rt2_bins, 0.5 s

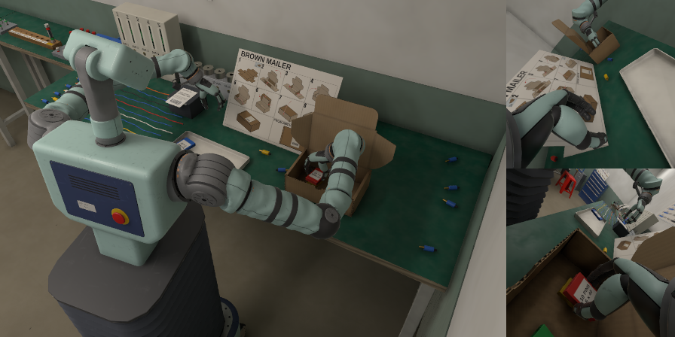R 454 -398 41, 0 0 -100, 33 94 0, 39, tips 12 13 104, 17 64 105, 4 64 105. L 592 34 126, 0 0 -100, -17 99 0, 34, tips 13 -16 105, 17 -63 105, 3 -62 105. Base. Camera -521 -611 1037, 66 29 -70, 36 -93 -5

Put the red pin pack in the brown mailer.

0 128 128 120 128 128 128 122 127 110 132 129 139 130 128 136 130 128 128 128 128 128 128 146 128 128 128 128 128 128 128 128 128 128 128 128
